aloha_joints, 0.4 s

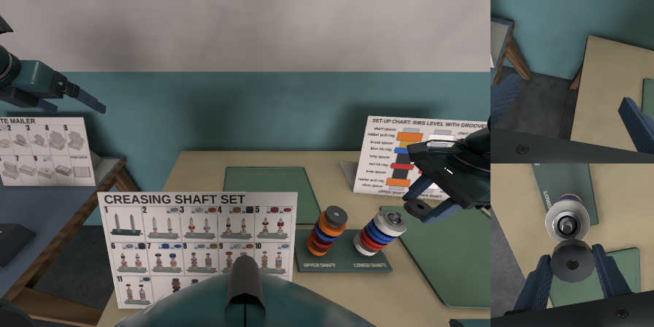R joints 101 89 -87 126 -82 100 -52, 319 -375 1055, 0 1 -100, 100 -2 0, 44. L joints 128 77 -103 105 -93 77 27, 502 409 1197, 61 0 -79, 0 -100 0, 110. Torso joints 424. Base. Head 0 41. Camera 113 0 1360, 75 0 -66, 0 -100 0
[2.229, 1.350, -1.795, 1.827, -1.630, 1.351, 0.479, 1.00, 1.756, 1.560, -1.524, 2.197, -1.424, 1.751, -0.904, 0.40, 0.424, 0.000, 0.000, 0.000, -0.001, 0.721]

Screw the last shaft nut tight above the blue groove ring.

[2.230, 1.351, -1.794, 1.828, -1.631, 1.351, 0.480, 1.00, 1.737, 1.508, -1.523, 2.246, -1.426, 1.728, -0.811, 0.31, 0.424, 0.000, 0.000, 0.000, -0.001, 0.721]
